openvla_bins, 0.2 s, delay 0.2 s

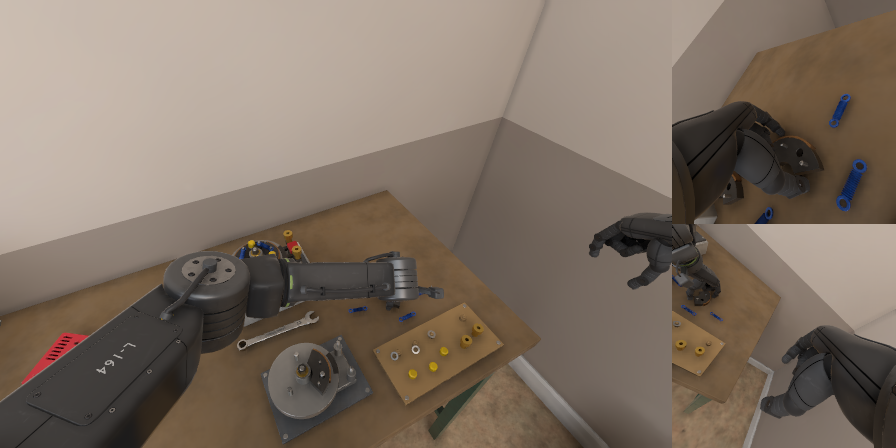R 415 62 465, 0 73 68, -33 -64 69, 32, tips 13 9 105, 13 70 105, 5 37 62, -8 34 55, -18 33 50. L 117 155 708, 0 73 68, -3 68 -73, 39, tips 13 -4 104, 13 -75 105, 5 -37 62, -8 -34 56, -18 -33 50. Base. Camera 609, 0 -73 -68

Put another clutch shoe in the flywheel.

128 128 128 128 128 128 101 128 128 128 128 128 128 128 128 128 128 128 128 128 128 128 128 128 128 128 128 128 93 128 129 128 128 129 128 128 128 128 128 128 128 128 128 128 128 128 128
